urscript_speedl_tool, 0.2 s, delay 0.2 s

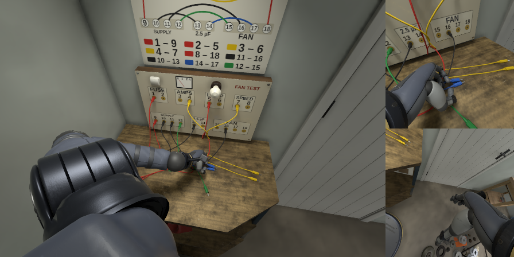R 361 568 -24, -7 99 -13, 68 14 72, 96, tips 15 -12 123, 21 106 124, 4 106 125, -13 107 122, -28 104 102. L 62 690 425, 46 88 -11, -22 -1 -98, 7, tips 18 -31 106, 18 -62 108, 7 -43 74, -10 -41 66, -22 -39 60. Base. Head 49 46. Camera 728, 0 72 70, 100 0 0

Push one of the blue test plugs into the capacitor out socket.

speedl(in_tool([0.000, 0.000, 0.000, 0.00, 0.00, 0.00]), a=5) # right
rq_move(0) # right
set_thumb([0.000, 0.000, 0.000]) # right
set_index([0.000, 0.000, 0.000]) # right
set_middle([0.000, 0.000, 0.000]) # right
set_ring([0.000, 0.000, 0.000]) # right
set_little([0.000, 0.000, 0.000]) # right
speedl(in_tool([0.013, -0.024, 0.060, 0.61, -0.02, 0.17]), a=5) # left
rq_move(237) # left
set_thumb([0.000, 0.000, 0.000]) # left
set_index([0.000, 0.000, 0.000]) # left
set_middle([0.000, 0.000, 0.000]) # left
set_ring([0.000, 0.000, 0.000]) # left
set_little([0.000, 0.000, 0.000]) # left
set_base([0.000, 0.000, 0.00])
set_head([0.00, 0.00])
